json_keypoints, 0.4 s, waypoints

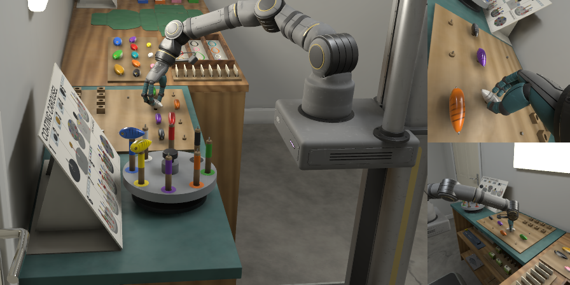R 495 -308 40, 0 0 -100, 76 65 0, 21, tips 13 22 105, 20 55 106, 5 56 105. Base. Camera 619 1561 785, -15 -89 -43, -99 14 5
{"arm": {"points": [494.9, -307.6, 159.8, 479.7, -321.3, 39.9, 510.6, -294.7, 39.8], "thumb": [12.7, 22.3, 104.6], "index": [19.8, 55.1, 105.7], "middle": [5.4, 56.3, 105.2]}, "base": [0.0, 0.0, 0.000]}

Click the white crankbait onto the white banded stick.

{"arm": {"points": [494.9, -307.5, 159.8, 487.5, -314.4, 39.8, 502.7, -301.4, 39.8], "thumb": [12.8, 30.1, 104.6], "index": [19.9, 45.8, 105.7], "middle": [5.4, 48.5, 105.2]}}
